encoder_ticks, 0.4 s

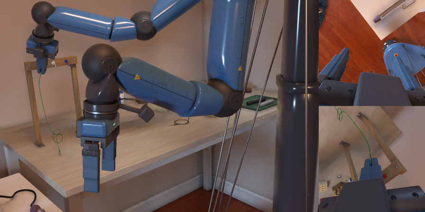R joints -20 50 57 -29 -93 -83, 738 -93 1108, 35 -38 -86, 93 19 30, 3. L joints 41 0 118 0 -112 -41, 352 451 982, 8 7 -99, 0 -100 -7, 94. Torso joints 786. Base. Camera 120 1061 1300, 16 -95 -27, -99 -16 -5
1823,2615,2694,1724,990,1104,3,2515,2049,3390,2049,776,1582,94,786,0,0,2048

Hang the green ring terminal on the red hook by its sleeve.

1827,2617,2675,1725,1007,1109,0,2514,2049,3391,2049,776,1582,94,786,0,0,2048
